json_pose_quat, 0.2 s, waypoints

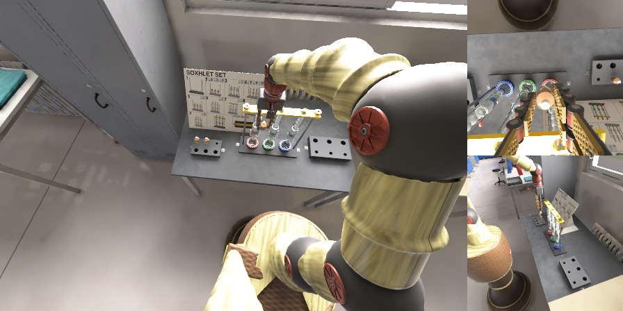R 500 216 1087, 0 1 -100, -19 98 1, 28. Base. Camera 34 212 1736, 40 12 -91, 29 -96 0
{"arm": {"position": [0.500, 0.216, 1.087], "rotation": [0.002, -0.096, 0.995, 0.005], "gripper": 0.028}, "base": [0.000, 0.000, 0.000]}

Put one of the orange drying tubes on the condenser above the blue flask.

{"arm": {"position": [0.520, 0.183, 1.124], "rotation": [0.001, -0.096, 0.995, 0.001], "gripper": 0.024}}
